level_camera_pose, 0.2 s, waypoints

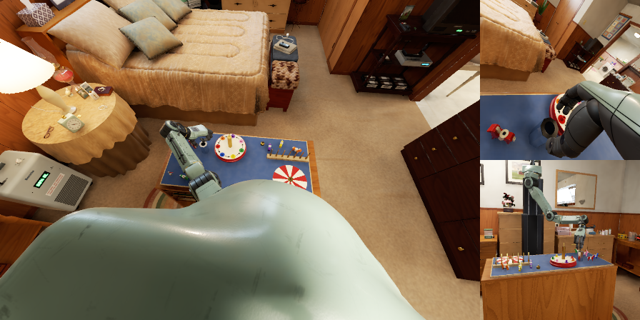R -227 805 576, 4 100 4, 77 -6 63, 63, tips 19 15 148, 31 97 149, 8 98 150, -13 48 79. Base. Head 21 62. Camera 1696, 0 88 48, 100 0 0
R443701394504600504577494563063t500500500i500500500m500500500r500500500 B500500500 E500500

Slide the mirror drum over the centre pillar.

R443707394505600504578494563064 E499500
